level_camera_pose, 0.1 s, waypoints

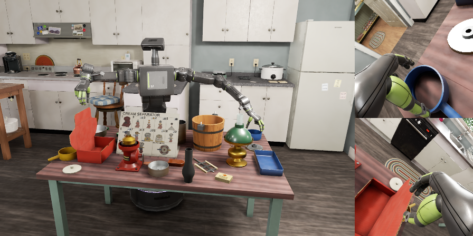R -575 394 1595, -1 100 -2, -11 -2 -99, 44, tips 15 17 125, 24 76 125, 6 76 125, -10 40 66, -22 38 59. L 593 668 1883, 1 100 0, -80 1 60, 96, tips 15 12 123, 24 -106 124, 6 -106 125, -10 -40 66, -21 -39 60. Base. Camera 748, 0 30 95, 100 -1 0
R356598649499600498489498401044t500500500i500500500m500500500r500500500l500500500 L648667721501600500420501560096t500500500i500500500m500500500r500500500l500500500 B500500500

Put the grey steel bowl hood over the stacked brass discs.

R352599655499600499490499401044 L649667721501600501420500560096r500499499 B499500501
